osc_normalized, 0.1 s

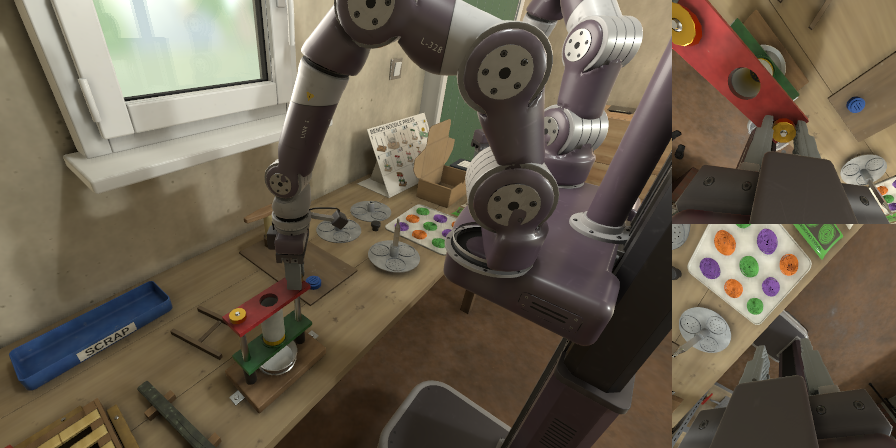R 248 -327 273, 0 0 -100, -60 -80 0, 42. L 359 334 215, 0 0 -100, 63 -77 0, 29. Base. Camera -40 661 666, 56 -63 -53, -74 -67 1

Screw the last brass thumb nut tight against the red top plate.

[0.000, 0.000, 0.000, 0.000, 0.000, 0.000, 0.10, 0.000, 0.000, 0.000, 0.000, 0.000, -0.319, 1.00, 0.000, 0.000, 0.000]
